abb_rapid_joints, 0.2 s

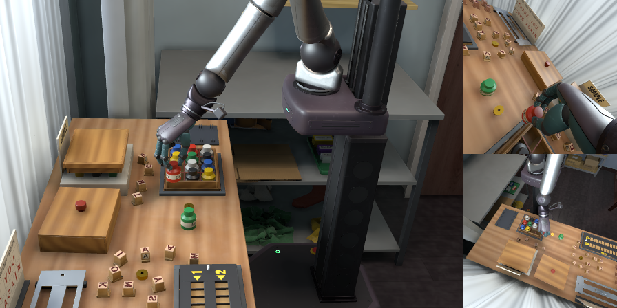R joints -51 40 -29 117 -48 -18 58, 481 229 912, 0 0 -100, 89 45 0, 18, tips 15 31 124, 24 63 125, 6 63 125, -10 42 56, -22 41 51. Torso joints 736. Base. Camera 465 1538 1693, -9 -86 -50, -100 8 5
MoveAbsJ [-50.9,40.3,-28.7,117.4,-47.7,-18.2,58.5], vmax, fine, tool0;
g_MoveTo 17.6;
Set_thumb [15.4,30.7,124.4];
Set_index [24.3,63.3,125.1];
Set_middle [6.4,63.4,125.3];
Set_ring [-10.0,42.2,56.4];
Set_little [-21.7,41.5,51.4];
Set_torso [735.8];
Set_base [0.0,0.0,0.0];

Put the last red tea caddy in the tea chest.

MoveAbsJ [-40.9,39.1,-30.5,122.2,-57.6,-29.5,52.5], vmax, fine, tool0;
g_MoveTo 2.9;
Set_thumb [16.4,47.5,119.3];
Set_index [22.8,55.1,122.5];
Set_middle [6.0,54.9,122.2];
Set_ring [-10.4,41.7,56.8];
Set_little [-21.1,40.6,52.2];
Set_base [-0.1,0.0,0.0];
